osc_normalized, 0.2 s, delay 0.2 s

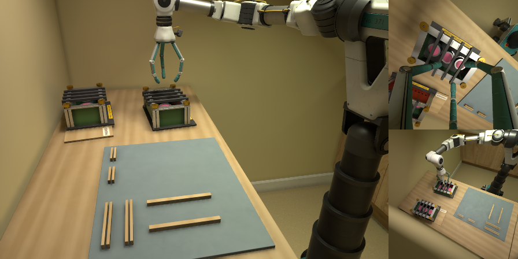R 463 -582 180, 1 2 -100, -1 100 2, 67, tips 0 -41 200, 34 20 200, -35 20 200. Base. Camera 683 558 521, -26 -86 -44, -96 28 1

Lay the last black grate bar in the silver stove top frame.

[-0.048, -0.013, 0.183, 0.000, 0.000, 0.000, -0.02, 0.000, 0.000, 0.000, 0.000, 0.000, 0.000, 0.000, 0.000, 0.000, 0.000, 0.000, 0.000]
